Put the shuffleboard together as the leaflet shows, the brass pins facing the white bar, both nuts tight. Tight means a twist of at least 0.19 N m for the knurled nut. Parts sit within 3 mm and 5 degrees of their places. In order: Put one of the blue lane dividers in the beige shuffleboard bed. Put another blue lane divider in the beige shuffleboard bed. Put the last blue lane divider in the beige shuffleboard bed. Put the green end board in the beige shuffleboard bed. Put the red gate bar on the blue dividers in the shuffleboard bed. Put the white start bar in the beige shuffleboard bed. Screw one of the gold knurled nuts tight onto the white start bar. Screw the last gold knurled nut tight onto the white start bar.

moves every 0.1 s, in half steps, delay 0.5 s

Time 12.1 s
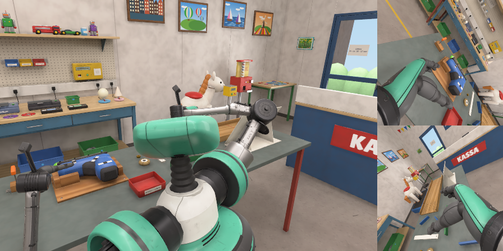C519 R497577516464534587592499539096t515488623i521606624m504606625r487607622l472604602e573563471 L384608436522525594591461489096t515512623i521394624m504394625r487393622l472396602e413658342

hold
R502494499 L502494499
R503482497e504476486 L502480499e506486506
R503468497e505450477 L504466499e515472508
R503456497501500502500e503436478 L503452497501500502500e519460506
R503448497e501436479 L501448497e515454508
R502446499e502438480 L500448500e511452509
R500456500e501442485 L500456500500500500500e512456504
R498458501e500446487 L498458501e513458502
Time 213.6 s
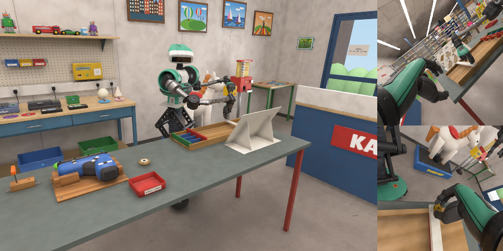C519 R583654751502600501490499599016t515530625i524560625m506563625r490543556l478541551e510608701 L605613833510582444486557581050t515486624i524421625m506421625r490460566l479461559e523609902

R498502501499536498500
R498502501500536500500
R498502501500536500500
R497502499500538500500e477504480
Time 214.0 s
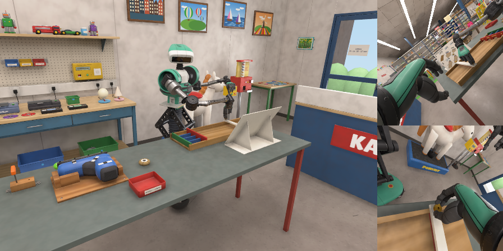C519 R583655751502600500505500600016t515530625i524560625m506563625r490543556l478541551e508610699 L605613833510582444486557581050t515486624i524421625m506421625r490460566l479461559e523609902

R497500499502534499500
R499500498502520499500
R499500498500508500500
hold
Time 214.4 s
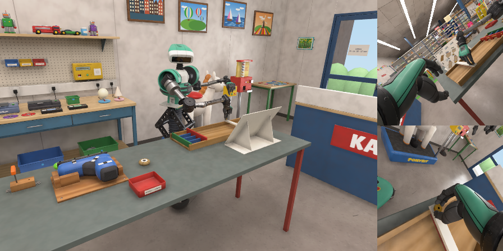C519 R583656751503600499532500595016t514531624i524560625m506564625r490543556l478541551e502613695 L605613833510582444486557581050t515486624i524421625m506421625r490460566l479461559e523609902

hold
R501502502t503512496i498494498m500493497
R501502504499500503500t501504499i499498499m500498499
R505500509499500504500t499500500i500501500m500501500
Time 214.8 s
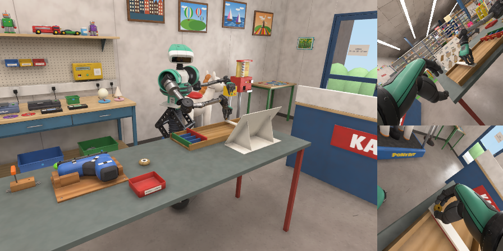C519 R583656751504600499550499587016t514531624i524560625m506564625r490543556l478541551e498614692 L605613833510582444486557581050t515486624i524421625m506421625r490460566l479461559e523609902

R508500516499500504500t500499500i501502500m500502500
R504500530499500504500i501503500m500503500
R500500540501500504500t501502499i500503500m500504500
R502500544501498504500t502503499i500507500m500506500r500499501l500499501
R507500542t501501498i500512500m500510500r500499502l501498503
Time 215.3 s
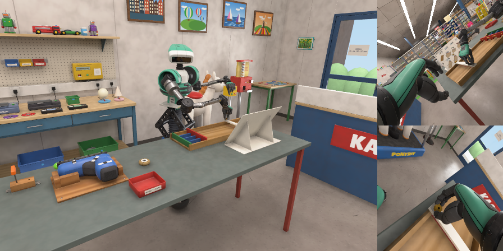C519 R583656751503600499550500586017t514530624i524560625m506564625r490543556l478541551e498613693 L605613833510582444486557581050t515486624i524421625m506421625r490460566l479461559e523609902

R520498529t499497498i500514500m500511500r500498506l500498505
R528500516m500507500r500499504
R530500501t500496500
R527498485r500498503l501500502
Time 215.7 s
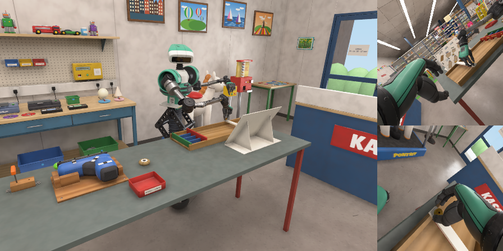C519 R584656755499600498551502586032t514518626i524562625m506566625r490543556l478541551e501613695 L605613833510582444486557581050t515486624i524421625m506421625r490460566l479461559e523609902

R518498473t498498501r500498503
R508500468r500499503l501500502
R494502468t496492501r500500502l500500502
R482502470t495488501
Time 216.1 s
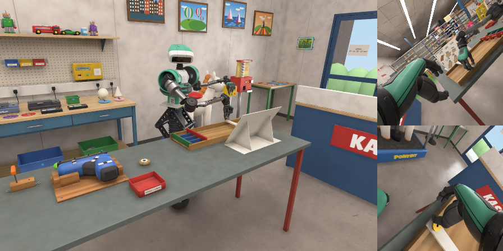C519 R587656762498600498550503587045t517517624i524576625m506578625r490541561l478539555e506613700 L605613833510582444486557581050t515486624i524421625m506421625r490460566l479461559e523609902

R470502478t498484501r500501502l500500502
R462502493t502483502
R466502511t507486501
R475502525t508494501
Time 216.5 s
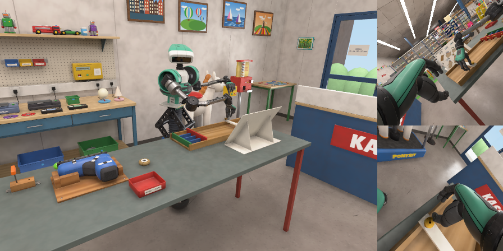C519 R591656759498600499550502587038t518525623i524578625m506578625r490539564l479539557e508612701 L605613833510582444486557581050t515486624i524421625m506421625r490460566l479461559e523609902

R491500530t503503500
R506500530t501507500
R518500523t500508500
R526500515t500506499
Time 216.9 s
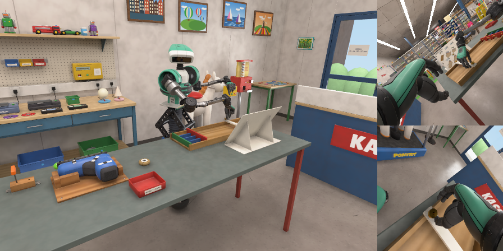C519 R588656754499600498550502587046t507517623i524578625m506578625r490540565l478539559e503613697 L606613833510582444486557581050t515486624i524421625m506421625r490460566l479461559e523609902

R529500499t498506499
R529500486t495505499
R521500474t493502500
R510500467t493498500
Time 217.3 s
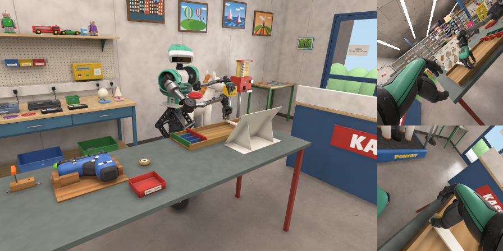C519 R584656760498600498550502587052t515511625i524578625m506578625r490540566l478539560e503614698 L605613833510582444486557581050t515486624i524421625m506421625r490460566l479461559e523609902

R494500464t494495501e487494479
R481500468t495491501e479496473
R470500480t499489501
R465502497t503488501
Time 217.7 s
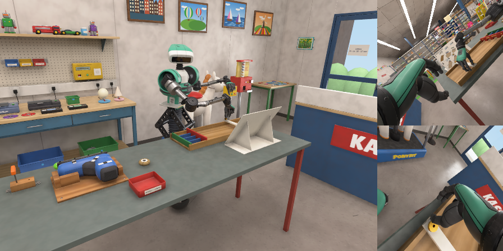C519 R590656761498600498550502587043t519519624i524578625m506578625r490540566l478539560e508613702 L605613833510582444486557581050t515486624i524421625m506421625r490460566l479461559e523609902

R468504512t507490501
R475504525t510495501
R487502532t509500501
R504500530t506503501
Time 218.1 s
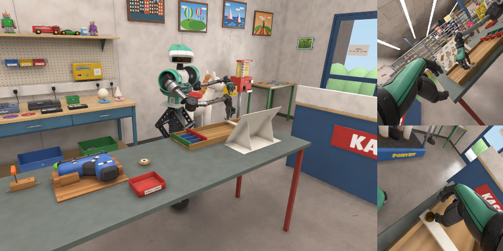C519 R590656755499600498550502587039t510524623i524578625m506578625r490540566l478539560e506612699 L605613833510582444486557581050t515486624i524421625m506421625r490460566l479461559e523609902

R518500523t501505500
R527500512t499505500
R529500499t497504499
R527500485t495504499
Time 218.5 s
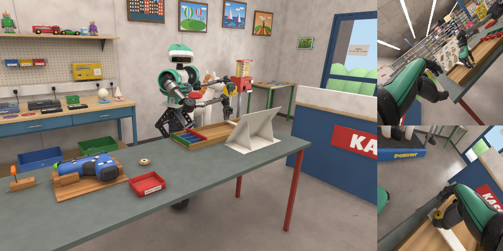C519 R584656757499600498550502587054t512509624i524578625m506578625r490540566l478539560e502613696 L605613833510582444486557581050t515486624i524421625m506421625r490460566l479461559e523609902

R520500472t493502499
R510500467t492498500
R495502466t493495501
R481500468t495491501
